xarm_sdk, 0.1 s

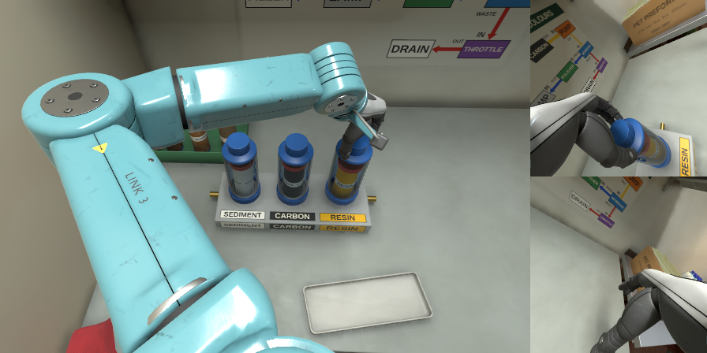R 460 -105 258, 0 0 -100, 100 0 0, 96, tips 15 -12 123, 21 106 124, 4 106 125. L 488 329 220, -1 0 -100, -98 20 1, 51, tips 15 -14 124, 22 -80 125, 4 -80 125. Base. Camera 71 256 671, 48 32 -82, 53 -85 -2
right.set_servo_cartesian([460.1, -105.3, 258.1, -180.0, 0.0, 90.0])
right.set_gripper_position(850)
right.move_thumb(15.0, -12.0, 123.1)
right.move_index(21.2, 105.6, 124.3)
right.move_middle(4.0, 106.3, 125.3)
left.set_servo_cartesian([487.6, 328.7, 219.7, 179.5, 0.1, -101.5])
left.set_gripper_position(452)
left.move_thumb(15.4, -13.8, 123.9)
left.move_index(21.6, -79.8, 125.1)
left.move_middle(4.4, -79.7, 124.8)
base.move(0.0, 0.0, 0.0)

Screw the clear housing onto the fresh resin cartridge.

right.set_servo_cartesian([460.3, -105.4, 258.0, -180.0, 0.0, 90.0])
left.set_servo_cartesian([489.1, 328.4, 220.7, 179.9, -0.3, -77.0])
left.set_gripper_position(453)
left.move_thumb(15.6, -13.8, 123.9)
left.move_index(21.7, -80.5, 125.1)
left.move_middle(4.4, -79.8, 124.8)
base.move(0.1, -0.1, 0.0)
